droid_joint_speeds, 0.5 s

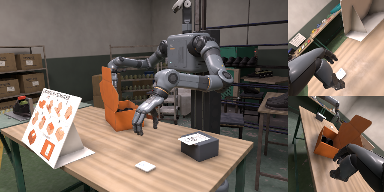R joints -2 62 -1 117 94 -66 -45, 480 -284 941, 7 13 -99, 42 89 15, 30, tips 17 23 124, 26 70 124, 6 70 124, -15 70 121. L joints 13 49 -1 89 43 -65 11, 607 492 922, 0 -2 -100, -99 -11 1, 70, tips 16 -4 124, 27 -90 125, 6 -90 125, -16 -90 121. Torso joints 696. Base. Camera 984 1285 1239, -42 -89 -21, -90 43 -4

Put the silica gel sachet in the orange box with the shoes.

[0.00, 0.00, 0.00, 0.00, 0.00, 0.00, 0.00, 0.68, 0.000, 0.000, 0.000, 0.000, 0.000, 0.000, 0.000, 0.000, 0.000, 0.000, 0.000, 0.000, 0.28, -0.04, -0.08, -0.45, -0.21, 0.07, 0.23, 0.28, 0.000, 0.000, 0.000, 0.000, 0.000, 0.000, 0.000, 0.000, 0.000, 0.000, 0.000, 0.000, 0.000, 0.000, 0.000, 0.000]
